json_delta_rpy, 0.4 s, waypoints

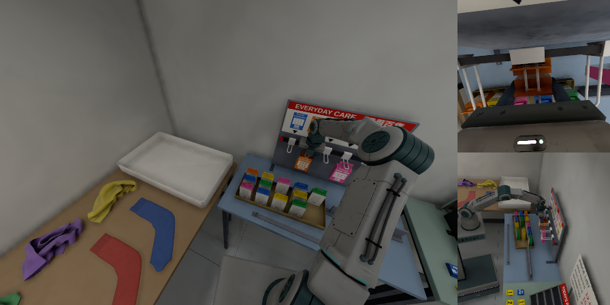R 687 -114 208, 13 -3 -99, -24 -97 -1, 65. Base. Camera 5 166 817, 72 14 -68, 20 -98 0

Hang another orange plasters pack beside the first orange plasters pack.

{"arm": {"position": {"x": 0.3, "y": 0.1, "z": -0.3}, "grip": 0.72}}
